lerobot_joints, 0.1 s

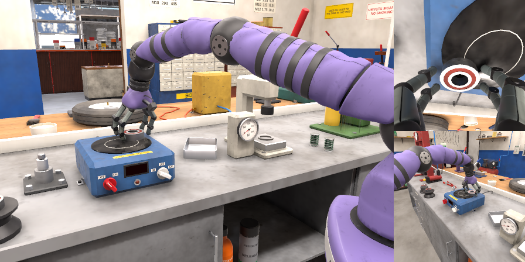R joints 23 65 -13 38 12 61 -92, 729 -347 126, 26 -14 -96, 50 87 0, 78, tips 18 -47 147, 18 47 147, -18 47 147, -18 -46 147. Torso joints 574. Camera 259 547 391, 27 -93 -26, -96 -28 0
{"j1.pos": 23.2, "j2.pos": 64.6, "j3.pos": -12.8, "j4.pos": 38.3, "j5.pos": 12.5, "j6.pos": 60.9, "j7.pos": -91.5, "grip.pos": 62, "thumb_x.pos": 18.4, "thumb_y.pos": -47.4, "thumb_z.pos": 147.1, "index_x.pos": 18.4, "index_y.pos": 46.8, "index_z.pos": 147.1, "middle_x.pos": -18.4, "middle_y.pos": 46.8, "middle_z.pos": 146.9, "ring_x.pos": -18.4, "ring_y.pos": -46.1, "ring_z.pos": 146.8, "t1.pos": 573.5}

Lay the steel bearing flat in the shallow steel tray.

{"j1.pos": 23.3, "j2.pos": 64.9, "j3.pos": -12.8, "j4.pos": 38.1, "j5.pos": 12.5, "j6.pos": 60.7, "j7.pos": -91.5, "grip.pos": 61, "thumb_x.pos": 18.4, "thumb_y.pos": -47.2, "thumb_z.pos": 147.1, "index_x.pos": 18.4, "index_y.pos": 46.1, "index_z.pos": 147.1, "middle_x.pos": -18.4, "middle_y.pos": 45.9, "middle_z.pos": 146.8, "ring_x.pos": -18.4, "ring_y.pos": -45.8, "ring_z.pos": 146.8, "t1.pos": 573.5}
